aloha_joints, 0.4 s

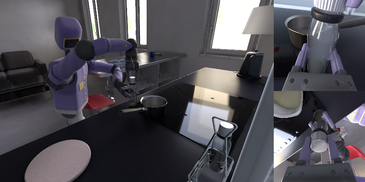R joints 135 19 -122 74 131 -86 123, 412 -80 171, 0 1 -100, -98 -17 0, 32. L joints 79 33 -97 113 -24 -30 -82, 414 -82 77, 61 -79 -10, -79 -61 0, 43. Torso joints 345. Camera 461 -798 407, -3 92 -39, 100 3 -2
[1.372, 0.572, -1.697, 1.971, -0.413, -0.528, -1.435, 0.63, 2.364, 0.332, -2.128, 1.293, 2.285, -1.509, 2.149, 0.47, 0.345]

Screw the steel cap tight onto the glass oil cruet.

[1.376, 0.569, -1.701, 1.978, -0.398, -0.555, -1.437, 0.51, 2.371, 0.329, -2.139, 1.301, 2.284, -1.496, 2.216, 0.01, 0.345]
